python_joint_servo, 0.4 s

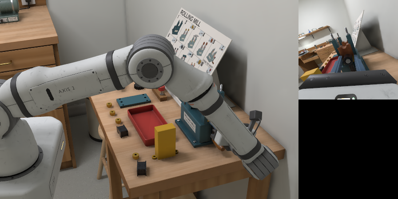R joints 9 66 75 71 105 -129, 635 120 962, -27 96 0, 93 26 -26, 36. Torso joints 528. Base. Camera 396 -794 1551, 4 87 -49, 100 -6 -3
arm.servo_j([0.149, 1.149, 1.316, 1.234, 1.824, -2.251])
arm.gripper.move(0.036)
torso.move(0.528)
base.move(0.000, 0.000, 0.000)

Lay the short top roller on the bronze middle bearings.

arm.servo_j([0.172, 1.160, 1.287, 1.218, 1.844, -2.238])
